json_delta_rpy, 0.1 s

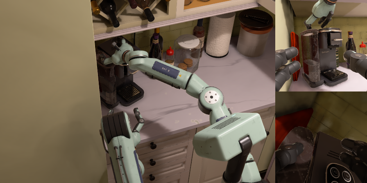R 966 10 323, 91 17 -38, 32 -87 37, 72, tips 0 -45 176, 15 48 178, -15 49 178. L 655 61 192, 94 -25 24, -26 -97 0, 88, tips 0 56 176, 15 -54 178, -15 -54 178. Camera -493 481 1493, 67 -28 -69, -39 -92 0

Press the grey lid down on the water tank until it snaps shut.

{"right": {"grip": 0.54, "thumb": {"thumb_x": 0.0, "thumb_y": -1.0, "thumb_z": 0.0}}}
